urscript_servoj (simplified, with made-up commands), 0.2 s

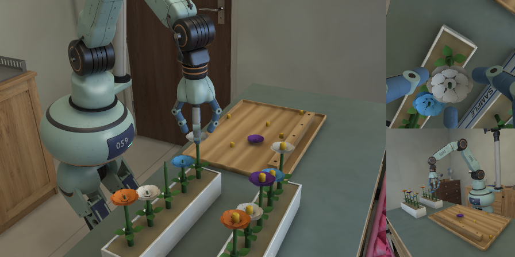R joints 21 20 93 4 59 -21, 466 -181 207, 1 0 -100, 100 -3 1, 57, tips 0 -37 147, 31 18 147, -32 18 147. Torso joints 274. Base. Camera 918 -985 699, -44 77 -46, 87 48 -3
servoj([0.3748, 0.3489, 1.6309, 0.0654, 1.0266, -0.3701])
rq_move(153)
set_thumb([0.000, -0.037, 0.147])
set_index([0.031, 0.018, 0.147])
set_middle([-0.032, 0.018, 0.147])
set_torso([0.274])
set_base([0.000, 0.000, 0.0000])

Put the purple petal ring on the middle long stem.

servoj([0.3360, 0.3137, 1.6175, 0.0572, 1.0735, -0.3426])
rq_move(146)
set_thumb([0.000, -0.039, 0.147])
set_index([0.034, 0.019, 0.147])
set_middle([-0.033, 0.019, 0.147])
